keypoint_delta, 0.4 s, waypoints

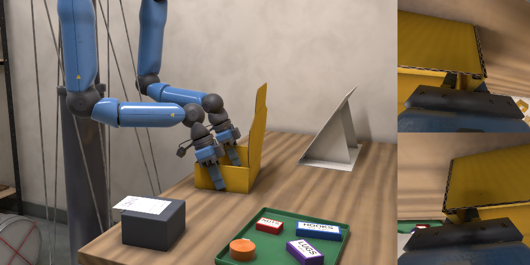R 72 431 1168, 40 90 -16, 28 5 96, 15. L 144 431 1406, 41 91 -7, 28 -6 96, 30. Base. Camera 454, 0 23 97, 100 -1 0

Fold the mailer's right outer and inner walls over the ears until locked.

R498486499501501493510498521 L498487505502500488502494487 B500500500
